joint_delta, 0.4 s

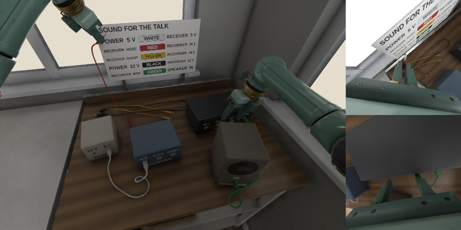R joints 82 12 -61 45 107 -105 32, 648 -110 872, -1 26 -96, 49 -84 -23, 62. L joints 91 45 -45 75 97 -115 25, 670 385 1118, 54 1 -84, -42 -86 -28, 8. Torso joints 275. Base. Head 13 45. Camera 172 18 1313, 69 15 -70, 22 -98 0

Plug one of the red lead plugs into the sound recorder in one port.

R500500500501500500501500 L570495525455466525661492 B500500500
